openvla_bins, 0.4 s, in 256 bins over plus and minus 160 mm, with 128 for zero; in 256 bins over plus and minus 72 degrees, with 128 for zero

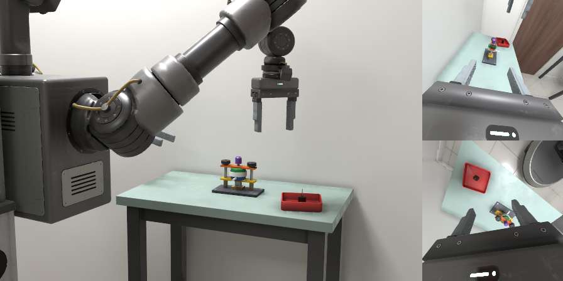R 157 -36 1317, -1 99 16, -92 6 -40, 80. L -135 -2 1534, 89 32 -32, -38 15 -91, 70. Base. Camera 379, 1 -99 -16

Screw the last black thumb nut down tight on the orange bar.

done
